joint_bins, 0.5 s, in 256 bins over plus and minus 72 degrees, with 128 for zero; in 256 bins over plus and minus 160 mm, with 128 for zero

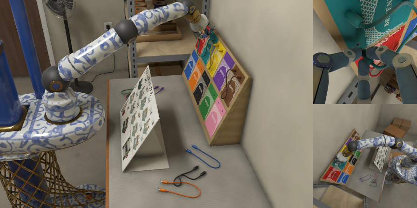R joints -7 57 46 42 -32 45 -120, 764 346 345, 55 46 -70, -80 53 -28, 9, tips 0 -14 147, 11 4 147, -12 4 147. Torso joints 585. Base. Camera 329 -1131 963, 10 81 -57, 99 -12 -1

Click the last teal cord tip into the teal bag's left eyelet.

127 130 128 124 128 129 126 0 128 128 128 128 128 128 128 128 128 128 128 128 128
